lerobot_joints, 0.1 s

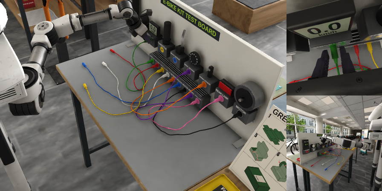R joints -62 99 83 81 -87 -69 -22, 898 209 175, 52 0 -86, 1 -100 0, 25. Torso joints 604. Base. Camera 141 -952 1036, 40 63 -67, 84 -54 0
{"j1.pos": -62.0, "j2.pos": 99.3, "j3.pos": 82.7, "j4.pos": 80.8, "j5.pos": -87.3, "j6.pos": -69.3, "j7.pos": -21.6, "grip.pos": 22, "t1.pos": 604.4, "forward.pos": 0.0, "left.pos": 0.0, "turn_left.pos": 0.0}

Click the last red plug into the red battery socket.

{"j1.pos": -62.9, "j2.pos": 101.3, "j3.pos": 82.5, "j4.pos": 83.0, "j5.pos": -86.0, "j6.pos": -70.9, "j7.pos": -28.9, "grip.pos": 22, "t1.pos": 604.4, "forward.pos": 0.2, "left.pos": 0.0, "turn_left.pos": 0.0}
